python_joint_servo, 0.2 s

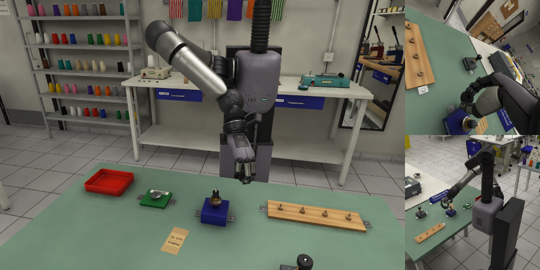R joints 132 40 37 124 62 39 -100, 478 -80 130, 0 0 -100, 96 27 0, 21, tips 13 22 104, 19 55 105, 6 55 105, -8 36 47. Torso joints 816. Base. Camera 1029 -161 501, -91 -5 -42, -5 100 0
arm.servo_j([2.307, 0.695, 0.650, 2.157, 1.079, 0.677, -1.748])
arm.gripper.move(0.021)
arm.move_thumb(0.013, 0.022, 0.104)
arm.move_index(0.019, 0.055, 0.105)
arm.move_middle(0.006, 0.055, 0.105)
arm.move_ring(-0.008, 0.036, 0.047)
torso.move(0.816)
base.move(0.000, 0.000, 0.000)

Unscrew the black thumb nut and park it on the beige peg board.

arm.servo_j([2.172, 0.508, 0.786, 2.129, 1.001, 0.782, -1.517])
arm.gripper.move(0.005)
arm.move_thumb(0.014, 0.032, 0.102)
arm.move_index(0.019, 0.049, 0.103)
arm.move_middle(0.006, 0.053, 0.104)
arm.move_ring(-0.008, 0.035, 0.048)
